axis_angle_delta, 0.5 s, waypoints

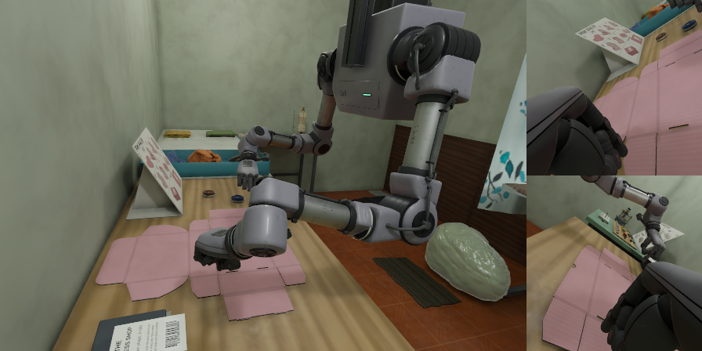R 322 -207 865, 5 25 -97, 17 95 26, 0, tips 21 44 80, 20 47 125, 5 44 75, -11 40 66, -27 38 60. L 488 197 865, 13 -23 -97, -47 84 -26, 0, tips 21 -44 80, 20 -47 125, 5 -44 74, -11 -40 67, -27 -38 60. Base. Camera 544 727 1256, -26 -92 -31, -97 25 6

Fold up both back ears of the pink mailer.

right position: 0.1 0.1 0.0; rotation: -0.38 -0.71 0.59 0.4; thumb: 0.0 0.0 0.0; index: 0.0 0.1 0.0; middle: 0.0 0.0 0.0; ring: 0.0 0.0 0.0; little: 0.0 0.0 0.0
left position: 0.0 0.0 0.0; gripper: 5.4; thumb: -0.5 5.3 4.4; index: 0.6 -5.7 0.0; middle: 0.0 0.0 0.0; ring: 0.0 0.0 0.1; little: 0.0 0.0 0.0
base: 0.0 0.0 0.0
